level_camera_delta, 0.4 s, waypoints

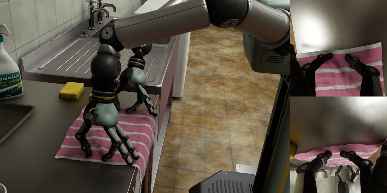R -48 509 913, -20 81 -56, 95 2 -32, 19, tips 0 -26 142, 23 100 132, 0 10 140, -23 98 133. L -108 508 660, -9 96 -28, -95 0 31, 28, tips 0 24 142, 23 -100 131, 0 -21 144, -23 -101 131. Camera 529, 2 45 89, 100 -4 0

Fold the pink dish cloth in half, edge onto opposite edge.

R510504498500501500531t500491504i500503497m500523507r500505496 L518503494500500499528t500518505i500497498m500490502r500498499
